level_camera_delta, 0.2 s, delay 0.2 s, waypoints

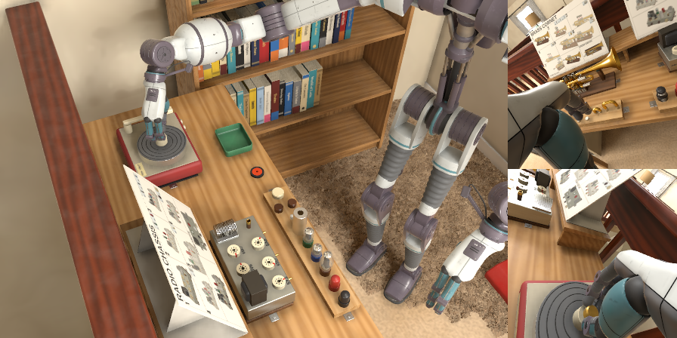R -304 1263 1269, -2 100 2, -22 1 -98, 14, tips 21 38 153, 34 72 154, 9 73 154. L 463 1192 680, 0 100 0, 68 0 73, 119, tips 21 14 152, 30 -130 154, 6 -130 154. Base. Camera 1404, 0 75 66, 100 0 0

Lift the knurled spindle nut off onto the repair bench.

R499500500501408497486t501514496i499495498m499495498 L499500499500500500500m500500500 B500500500
